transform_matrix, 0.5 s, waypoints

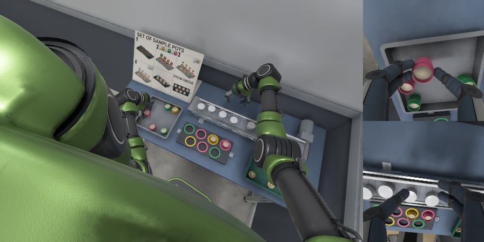R 636 59 151, 0 0 -100, 35 -94 0, 50, tips 0 -34 145, 12 33 147, -12 33 147. L 363 450 68, 0 0 -100, 99 -10 0, 33, tips 0 25 145, 12 -24 146, -12 -25 147. Base. Camera 85 36 928, 36 23 -91, 55 -84 0
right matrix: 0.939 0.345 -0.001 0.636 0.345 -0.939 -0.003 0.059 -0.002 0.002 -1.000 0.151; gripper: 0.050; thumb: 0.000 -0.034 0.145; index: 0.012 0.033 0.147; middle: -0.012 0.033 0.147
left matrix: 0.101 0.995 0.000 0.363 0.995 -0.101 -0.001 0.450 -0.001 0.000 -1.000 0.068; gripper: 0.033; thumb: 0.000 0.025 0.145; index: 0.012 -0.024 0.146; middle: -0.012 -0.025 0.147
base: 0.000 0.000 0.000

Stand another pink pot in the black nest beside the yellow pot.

right matrix: 0.939 0.345 -0.001 0.636 0.345 -0.939 -0.002 0.058 -0.002 0.001 -1.000 0.151; thumb: 0.000 -0.035 0.146
left matrix: 0.267 0.964 -0.003 0.392 0.964 -0.267 0.001 0.324 0.000 -0.003 -1.000 0.075; gripper: 0.017; thumb: 0.000 0.014 0.142; index: 0.012 -0.015 0.144; middle: -0.012 -0.014 0.144
